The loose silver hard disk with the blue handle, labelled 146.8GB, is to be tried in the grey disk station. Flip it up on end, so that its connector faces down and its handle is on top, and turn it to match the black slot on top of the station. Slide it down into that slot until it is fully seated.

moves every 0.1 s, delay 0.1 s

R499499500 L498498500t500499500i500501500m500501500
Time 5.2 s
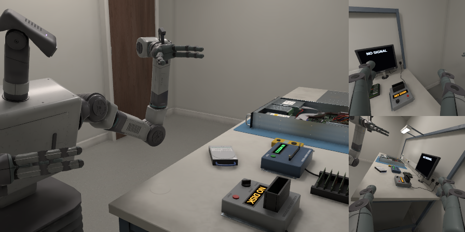C517 R446562390583507555553461425126t500425646i512574647m488574647e343635358 L505526510554507416416516448126t500575645i512426647m488426647e473614575

L501502501499498501500t500495500i500505500m500505500
L506507504499494503500i500505500m500505500
L511513507498489505500t500495502i500504501m500504501
L515517509497486507500t500482504i500513503m500513503
L517521510496484508500t500496501i500504501m500504501
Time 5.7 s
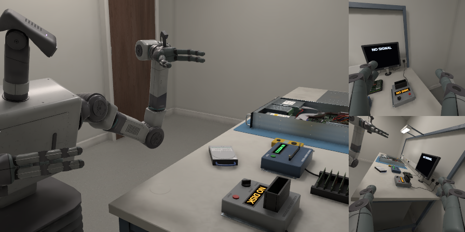C517 R446562390583507555553461425126t500425646i512574647m488574647e343634358 L509530512562508422422511439120t500569647i512432647m488432647e471616574

L518522511496483508500t500489502i500509502m500509502
L518522512496482509500t500509497i500494498m500494498
L518522511496482509500
L517521511497483508500
L517521511497483508500
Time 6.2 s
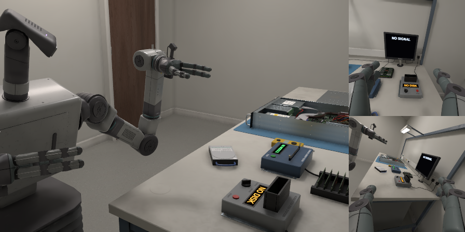C517 R446562390583507555553461425126t500425646i512574647m488574647e343634358 L519542518581514443443495418117t500568646i512434647m488434647e464624573

L516521511496483509500
L515521511496483509500
L514521511496483508500
L515521511497483508500
L514521511496483509500
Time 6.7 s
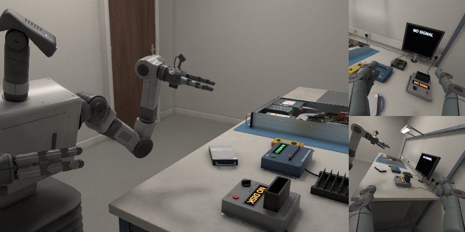C517 R446562390583507555553461425126t500425646i512574647m488574647e343634358 L529555525592525470474481405120t500570646i512432647m488432647e458627574

L514521511496483509500
L513521512496483509500
L513521512497483508500
L512521511497483508500
L512521510496483508500e500482516
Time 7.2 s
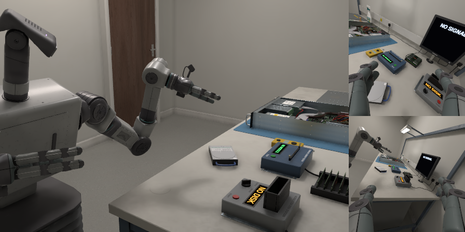C517 R446562390583507555553461425126t500425646i512574647m488574647e343634358 L536566531593537493504474404120t500570646i512432647m488432647e457625577

L511520510496483509500e501474521
L511521511496482509500e503469522
L510520511496483508500e504469519
L510522510496483509500e507469517
L510521509496484509500e509467514
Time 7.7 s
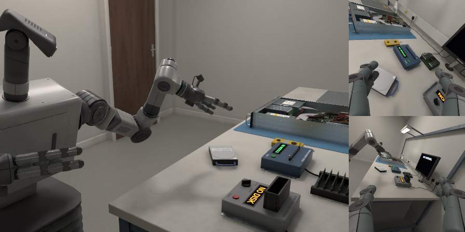C517 R446562390583507555553461425126t500425646i512574647m488574647e343635358 L542578537584551517536470412120t500570646i512432647m488432647e457614586

L510521509496483509500e511466512
L509520510496483509500e512466509
L508520510496483508500e513470505
L507521509497483509500
L507521508497483509500
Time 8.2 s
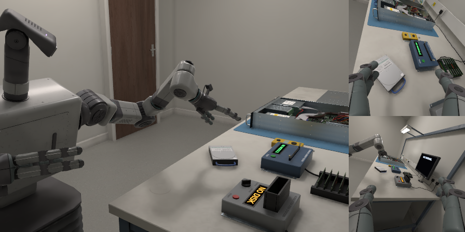C517 R446562390583507555553461425126t500425646i512574647m488574647e343635358 L547591543565566538568473431120t500570646i512432647m488432647e464596591

L506520508496483508500
L506521509496483508500
L505521508496483509500
L504521508496483509500
L504521507496483508500
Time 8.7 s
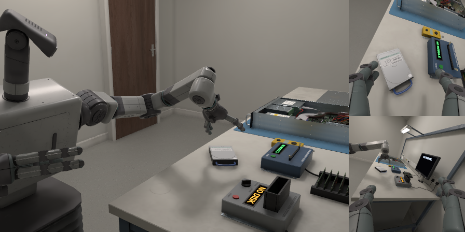C517 R446562390583507555553461425126t500425646i512574647m488574647e343634358 L550602547543576549587480454120t500570646i512432647m488432647e469588590

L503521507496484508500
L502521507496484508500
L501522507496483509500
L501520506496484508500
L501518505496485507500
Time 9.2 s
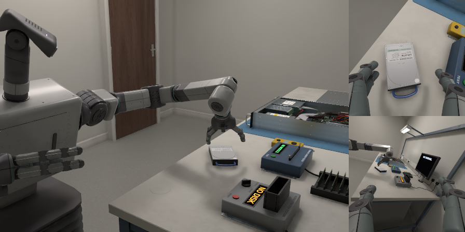C517 R446562390583507555553461425126t500425646i512574647m488574647e343634358 L551614550516584552598492483120t500570646i512432647m488432647e475577587

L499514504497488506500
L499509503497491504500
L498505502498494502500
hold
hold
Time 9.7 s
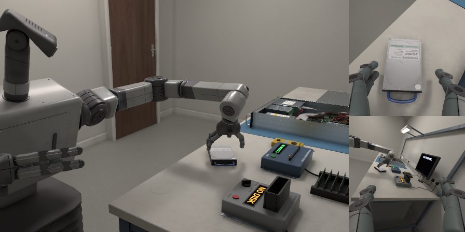C517 R446562390583507555553461425126t500425646i512574647m488574647e343634358 L551621552500587550600500501120t500570646i512432647m488432647e479567584

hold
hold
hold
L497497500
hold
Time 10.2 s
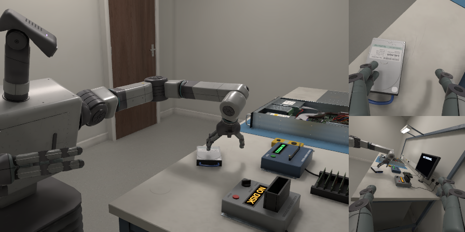C517 R446562390583507555553461425126t500425646i512574647m488574647e343635358 L551621552500587550600499501120t500570646i512432647m488432647e479567584

L497497500
hold
hold
L509498504500501501500
L518497507
L518495509500503500500
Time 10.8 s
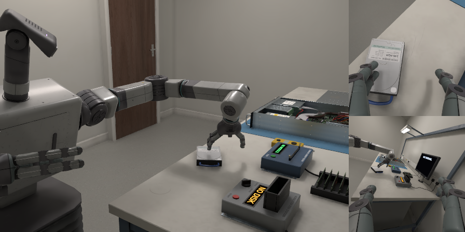C517 R446562390583507555553461425126t500425646i512574647m488574647e343635358 L554620553500587550600500500120t500570646i512432647m488432647e480566584

L507494508500504499500
L483495503500505500500
L463496496
L463499493500502500500e486534513
L474500495e492509508
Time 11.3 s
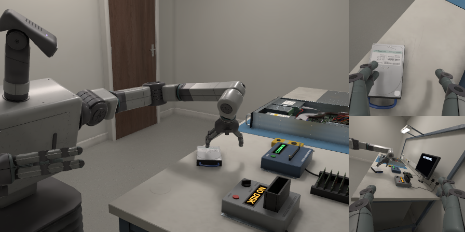C517 R446562391583507555553461425126t500425646i512574647m488574647e343635358 L549619554503587549600500494120t500570646i512432647m488432647e477573586

L482500497e496492506
L485501497e497492505
L485499496500501500500e497495504
L483500497e496495505
L481501497e495496505
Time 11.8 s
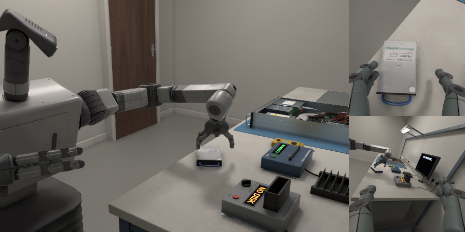C517 R446562390583507555553461425126t500425646i512574647m488574647e343634358 L539620552504587550600500492120t500570646i512432647m488432647e471575590

L484500497e497496504
L490499498
hold
L499498500500500500500
hold
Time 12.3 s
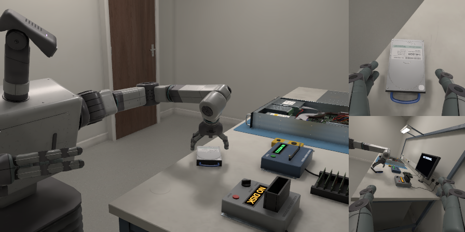C517 R446562390583507555553461425126t500425646i512574647m488574647e344635358 L535621551503587550600500492120t500570646i512432647m488432647e470575591

hold
L506498502500504502500
L513498503501508504500
L520499505501512507500
L523499506501515509500
L524498507501517510500
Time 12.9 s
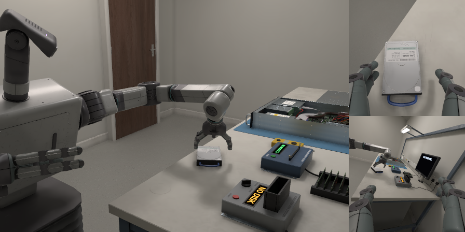C517 R446562390583507555553461425126t500425646i512574647m488574647e343635358 L542621552503587550598508480120t500570646i512432647m488432647e473573589

L523498507501517509500
L521498506500517509500
L519498505500517509500
L518497504501517509500
L516498504501517509500
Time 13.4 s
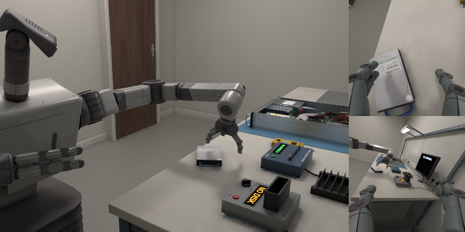C517 R446562390583507555553461425126t500425646i512574647m488574647e343635358 L553621556503587550585524453120t500570646i512432647m488432647e478570585

L515498504501517509500
L513498504501517509500
L511497503501517509500
L509498503501517509500
L508498502501517510500
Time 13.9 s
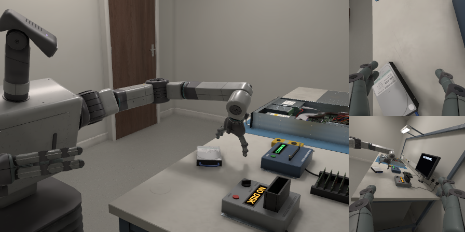C517 R446562390583507555553461425126t500425646i512574647m488574647e343635358 L561621558503586550562538431120t500570646i512432647m488432647e481569582

L507498502501517510500
L505498501500516509500
L504498501500517509500
L502498501501517509500
L501498500501517509500
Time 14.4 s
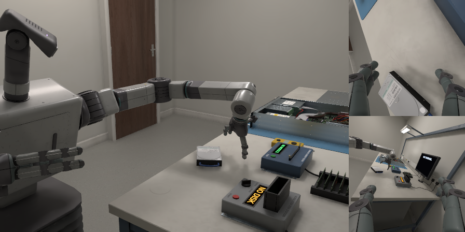C517 R446562390583507555553461425126t500425646i512574647m488574647e343635358 L564621559503587550531546417120t500570646i512432647m488432647e483568581

L500498500501516509500
L499498500501516510500
L498498500501517510500
L497498499501517510500
L495498499500516509500
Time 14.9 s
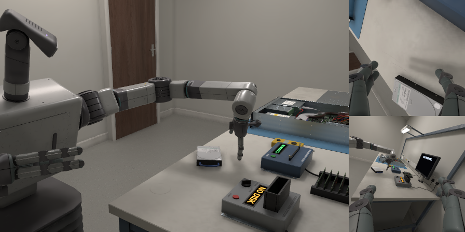C517 R446562390583507555553461425126t500425646i512574647m488574647e343635358 L565621559503586550500550414120t500570646i512432647m488432647e483567580

L494498499500516509500
L493498499501517509500
L492498498501517509500
L491498498501516510500
L490498498501517510500
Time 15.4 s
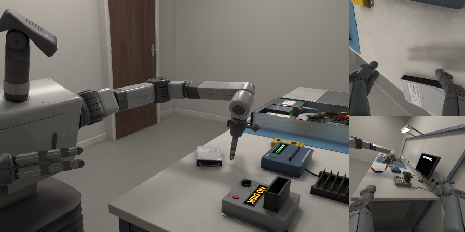C517 R446562390583507555553461425126t500425646i512574647m488574647e343635358 L562621558504586550468549419120t500570646i512432647m488432647e482568582

L490498497501517510500
L489498497501517510500
L488498497501517510500
L486498497501516510500
L485498497500517510500
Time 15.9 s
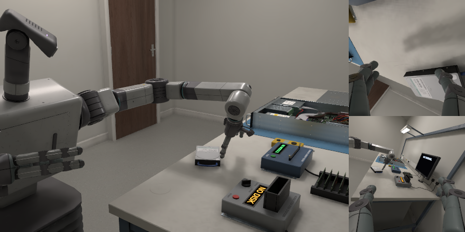C517 R446562390583507555553461425126t500425646i512574647m488574647e343635358 L558621556504586550437541434120t500569646i512432647m488432647e480569584

L485497497500517510500
L484498497501517510500t500502499
L484499496501517510500
L484499495501517509500
L484498496501516509500
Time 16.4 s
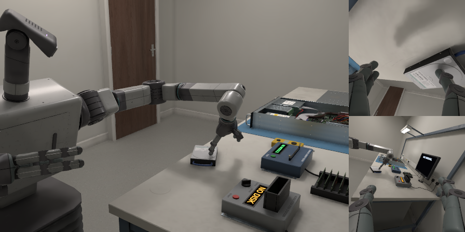C517 R446562391583507555553461425126t500425646i512574647m488574647e343635358 L551621555504586550414528457120t500570645i512432647m488432647e476572587

L483497496501516510500
L482497496501516510500
L482498495501516509500
L482499495501517509500
L483499495500516509500
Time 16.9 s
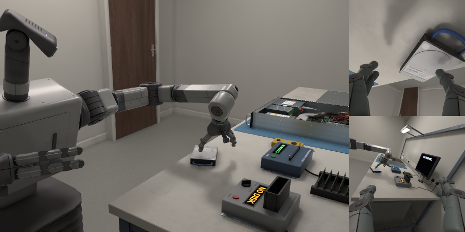C517 R446562390583507555553461425126t500425646i512574647m488574647e343635358 L542621552504586550402512488121t500570645i512432647m488432647e472575590

L484498496500513508500
L487498497501510507500e499496502
L490498498501508505500e501493502
L494498499
L497499500500501501500
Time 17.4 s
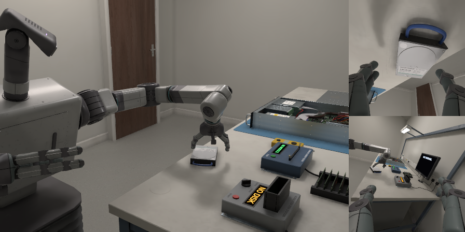C517 R446562390583507555553461425126t500425646i512574647m488574647e343635358 L536621551504586550400500508121t500570645i512432647m488432647e470575591

hold
L499498500
L498499500
R498500500
Re496498507 L499500499e503491498
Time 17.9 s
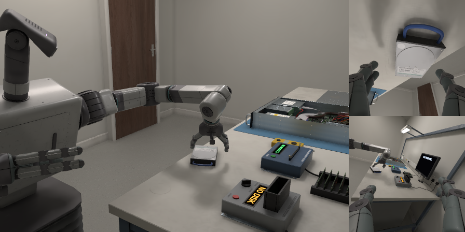C517 R446562390583507555553461425126t500425646i512574647m488574647e343635358 L536621551504586550400500508121t500570645i512432647m488432647e470575591

Re493495512 Le503484498
R498499500e489491516 Le503478498
Re488490519 Le503477498
Re487488520 Le503473497
Re486486521 L499499500e504470497
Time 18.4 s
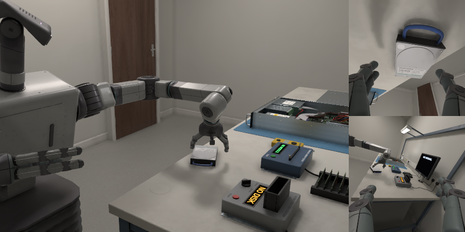C517 R446562391583507555553461425126t500425646i512574647m488574647e339632364 L536621551504586550400500507121t500570645i512432647m488432647e470568591

Re486485521 Le504470496
R499500499e487483521 Le505470496
Re488483519 Le505472495
Re490485516 L499498500e505475495
R499499500e492486513 Le504478495
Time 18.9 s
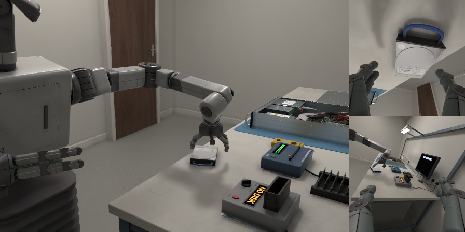C517 R446562390583507556553461425126t500425646i512574647m488574647e331622376 L535621551503586550400500507121t500570645i512432647m488432647e472551590

Re494488510 Le504482496
Re496491507 L498498500e503486496
R498498499 L498497500e502491498
hold
hold
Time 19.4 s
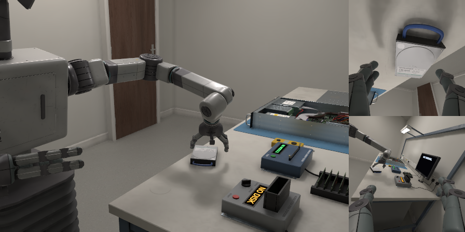C517 R446562390583507555554461425126t500425646i512574647m488574647e329618380 L535621551504586550400500507121t500570645i512432647m488432647e472544589

hold
hold
hold
L492496502500504500500
L486495504500508500500
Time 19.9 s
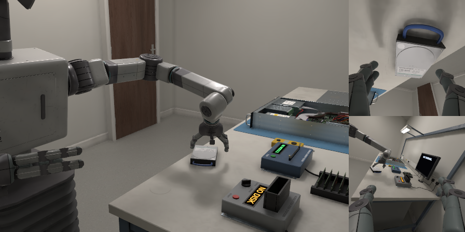C517 R446562390583507555554461425126t500425646i512574647m488574647e329618379 L535621551504586550400500509121t500570645i512432647m488432647e472545589

L485496504499509500500
L488498503499507500500
R499499500 L493499501500504500500
hold
hold
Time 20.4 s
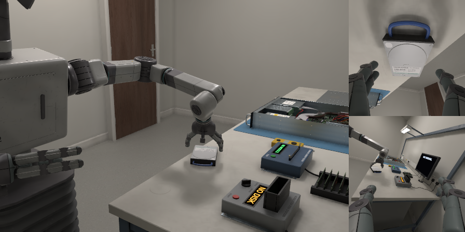C517 R446562390583507555554461425126t500425646i512574647m488574647e329618379 L530621552510587549402500519121t500570645i512432647m488432647e466548594

hold
L498508501t500497501i500501500m500501500
L498517501t500493502i500504501m500504501
L498522500t500497501i500501500m500501500
L499519499t500495501i500504501m500504501
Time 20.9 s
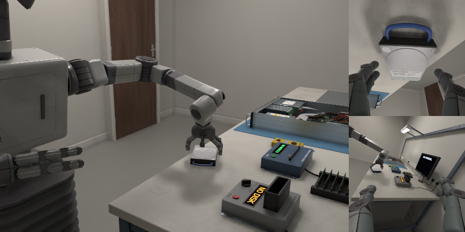C517 R446562390583507555554461425126t500425646i512574647m488574647e329618379 L530625552509587549402500519115t500566646i512434647m488434647e467548593

L498516500t500482502i500514502m500514502
L498511500t500499500i500500499m500500499
L499505500t500489501i500509501m500509501
Lt500485500i500511501m500511501
Lt500506498i500496499m500496499
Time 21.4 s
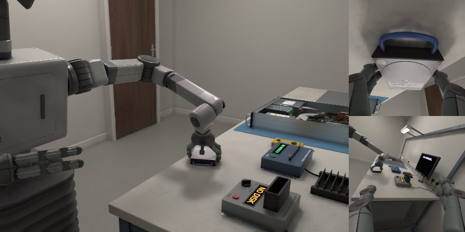C517 R446562390583507555553461425126t500425646i512574647m488574647e329618379 L530632552510587549402500519098t500556648i512441648m488442648e469547592

Lt500506498i500497499m500496499
Lt500489500i500508501m500509501
Lt500467499i500524501m500525501
Lt500455494i500535499m500535499
Lt500459494i500535499m500534498
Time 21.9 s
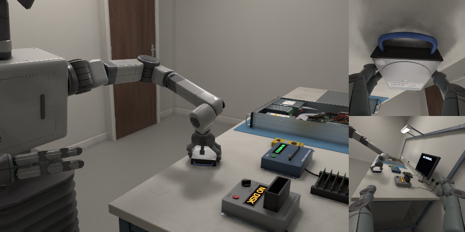C517 R446562390583507555554461425126t500425646i512574647m488574647e329618379 L530632552510587549402501519096t500555647i512442647m488442648e469547592

Lt500459493i500535498m500535497
hold
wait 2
L498489501498500501500
L498479501495499501500
L499475501493493501500
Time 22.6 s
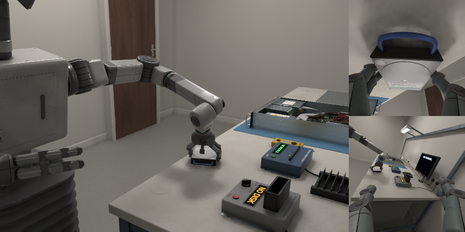C517 R446562390583507555554461425126t500425646i512574647m488574647e329618379 L530631552509588547402500519095t500554646i512443647m488443647e468547592

L499478500492487501500
L500481499491484501500e496505501
L501483499491483500500
L500487500491483500500
L499488501491483499500
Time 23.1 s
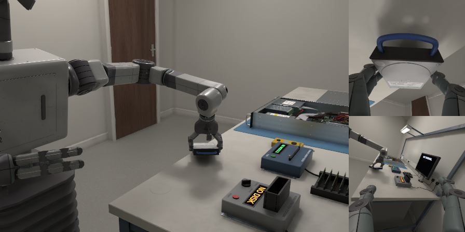C517 R446562390583507555554461425126t500425646i512574647m488574647e329619379 L531622552498595532400500492095t500555646i512443647m488443647e463551596

L498488501491483498500
L498488501491483498500
L498488500491483497500
L499488499492484497500
L498489499492484496500
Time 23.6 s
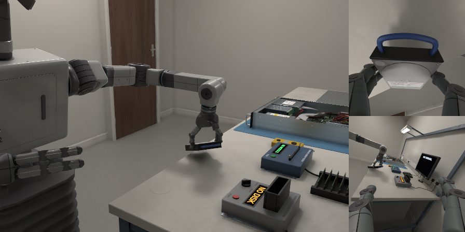C517 R446562390583507555554461425126t500425646i512574647m488574647e329619379 L530619552495599515406500465095t500555646i512443647m488443647e458555599

L498489499492484496500
L497489500492483495500
L498489500493483495500
L497489500493483494500
L497490499493484494500
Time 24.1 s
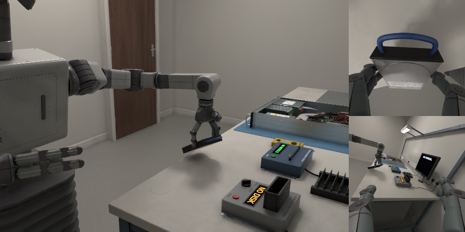C517 R446562390583507555554461425126t500425646i512574647m488574647e329619379 L530615552502600499422501437095t500555646i512443647m488443647e449562602

L497490499493484493500
L497490499494484493500
L497491498494483493500
L496491498495483493500
L496491498495484492500
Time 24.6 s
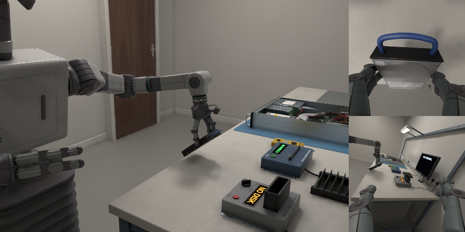C517 R446562390583507555554461425126t500425646i512574647m488574647e329619379 L530612551516598490444501417095t500555646i512443647m488443647e440570604

L496491498496484491500
L496492498496484491500
L496492498496483492500
L497492497497483491500
L497492497498484491500
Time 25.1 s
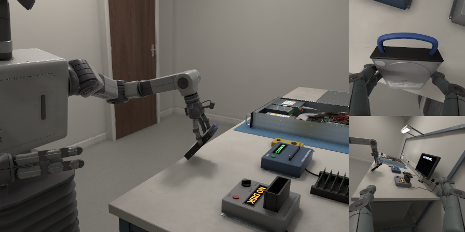C517 R446562390583507555554461425126t500425646i512574647m488574647e329619379 L529610550532594490468501405095t500555646i512443647m488443647e433576604

L496493497498484491500
L496493497498483491500
L496494497499483490500
L497494496500484490500
L497495496501484490500e498496502
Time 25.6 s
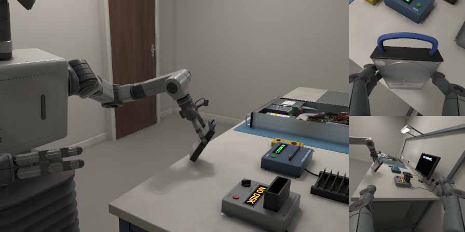C517 R446562390583507555554461425126t500425646i512574647m488574647e329619379 L529608549551586501500501400095t500555646i512443647m488443647e426581603

L497494496501483490500e502494502
L497494496501483491500e506496501
L497496496502483491500e510500499
L498496496503484491500e514497499
L498496496503484491500
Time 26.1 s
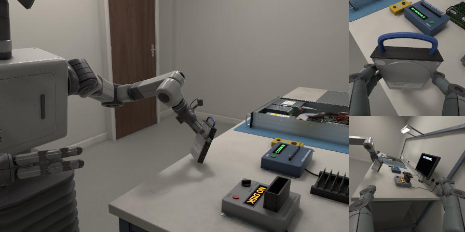C517 R446562390583507555554461425126t500425646i512574647m488574647e329618379 L529607547561576520530501405095t500555646i512443647m488443647e429579603

L498496496504483491500
L497498496504483491500e530483499
L498499497505484491500e536472500
L499501496505484491500e544464496
L499502496506483492500e550460492
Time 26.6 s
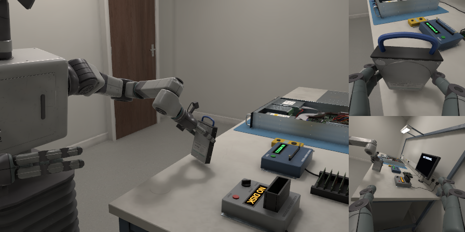C517 R446562390583507555554461425126t500425646i512574647m488574647e329618379 L529608547563565542554502416095t500555646i512443647m488443647e440573603

L499502496506483493500e554459483
L499502497506484493500e552458479
L499502498505486494500
L499502499504490496500
L499502500504493497500
